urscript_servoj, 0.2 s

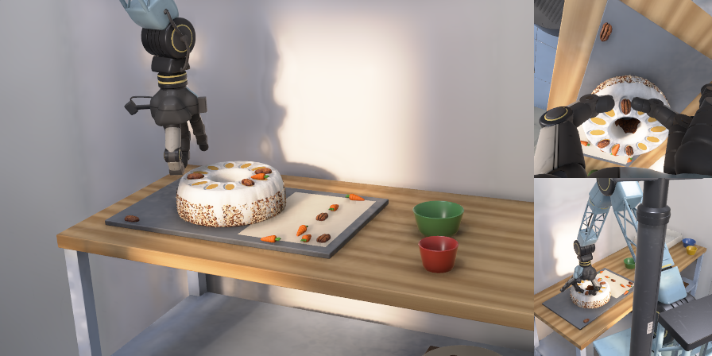R joints -4 39 2 111 -2 30 -38, 675 58 109, 0 0 -100, 71 71 0, 25, tips 0 -25 158, 30 124 157, 0 23 160, -30 124 157. Torso joints 606. Base. Camera -303 -1434 669, 60 74 -32, 76 -64 -6
servoj([-0.0709, 0.6879, 0.0267, 1.9328, -0.0284, 0.5180, -0.6709])
rq_move(213)
set_thumb([0.000, -0.025, 0.158])
set_index([0.030, 0.124, 0.157])
set_middle([0.000, 0.023, 0.160])
set_ring([-0.030, 0.124, 0.157])
set_torso([0.606])
set_base([0.000, 0.000, 0.0000])

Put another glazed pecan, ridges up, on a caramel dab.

servoj([-0.1368, 0.6505, -0.0133, 2.0234, 0.0235, 0.4643, -0.5260])
set_thumb([0.000, -0.026, 0.158])
set_ring([-0.030, 0.124, 0.158])
set_base([0.000, 0.000, 0.0001])
